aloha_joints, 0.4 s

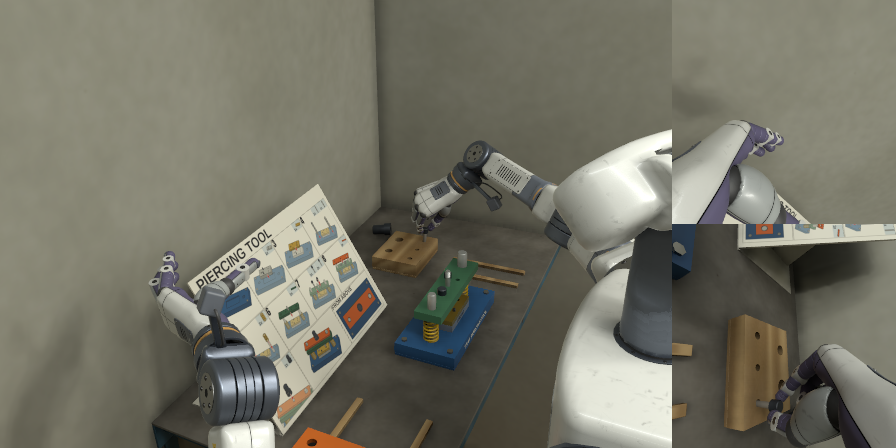R joints 63 65 -40 33 102 -69 -103, 587 -706 892, 36 -30 -88, 64 77 0, 3, tips 15 33 125, 16 58 126, 6 44 69, -10 40 61, -21 39 55. L joints 46 26 -24 120 36 -49 113, 586 46 1196, 28 -95 13, -96 -28 2, 96, tips 15 12 123, 21 -106 124, 4 -106 125, -13 -107 122, -28 -104 102. Torso joints 616. Base. Camera 43 628 1632, 46 -77 -45, -87 -48 -6
[0.804, 0.452, -0.414, 2.095, 0.624, -0.857, 1.976, 1.00, 0.015, 0.012, 0.123, 0.021, -0.106, 0.124, 0.004, -0.106, 0.125, -0.013, -0.107, 0.122, -0.028, -0.104, 0.102, 1.098, 1.133, -0.702, 0.584, 1.778, -1.206, -1.799, 0.03, 0.015, 0.033, 0.125, 0.016, 0.058, 0.126, 0.006, 0.044, 0.069, -0.010, 0.040, 0.061, -0.021, 0.039, 0.055, 0.616, 0.000, 0.000, 0.000]

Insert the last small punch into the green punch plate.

[0.804, 0.453, -0.414, 2.096, 0.624, -0.857, 1.976, 1.00, 0.015, 0.012, 0.123, 0.021, -0.106, 0.124, 0.004, -0.106, 0.125, -0.013, -0.107, 0.122, -0.028, -0.104, 0.102, 1.150, 1.158, -0.722, 0.628, 1.753, -1.241, -1.748, 0.00, 0.016, 0.040, 0.123, 0.017, 0.051, 0.123, 0.006, 0.044, 0.065, -0.010, 0.041, 0.058, -0.021, 0.040, 0.053, 0.616, 0.000, 0.000, 0.000]
